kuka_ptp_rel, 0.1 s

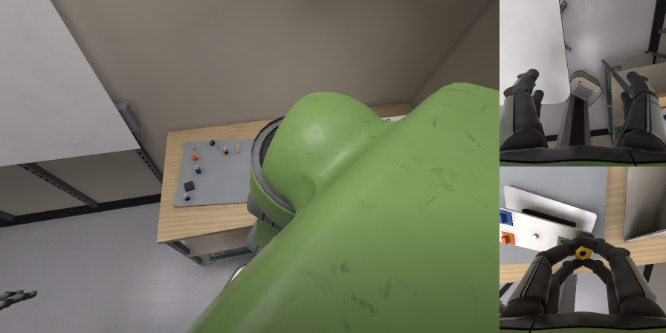R joints 91 -7 50 74 108 162 162, 77 -605 120, 0 0 -100, -82 -58 0, 0, tips 19 -6 147, 18 4 145, -18 5 145, -18 -6 145. L joints 16 -3 75 46 107 162 -148, 515 322 201, 0 0 -100, 52 -85 0, 126, tips 18 74 147, 18 -74 147, -18 -74 147, -18 74 147. Torso joints 802. Base. Head -56 55. Camera 73 -60 778, 32 -48 -82, -83 -56 0

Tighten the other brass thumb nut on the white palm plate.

R: PTP_REL {A1 0.01, A2 -0.15, A3 0.37, A4 -0.33, A5 0.29, A6 -0.30, A7 -1.45}
R: SET_thumb({thumb_x 0.5, thumb_y -9.2, thumb_z 3.0})
R: SET_index({index_x 0.0, index_y 11.5, index_z 4.0})
R: SET_middle({middle_x 0.0, middle_y 11.0, middle_z 4.0})
R: SET_ring({ring_x 0.0, ring_y -10.7, ring_z 4.1})
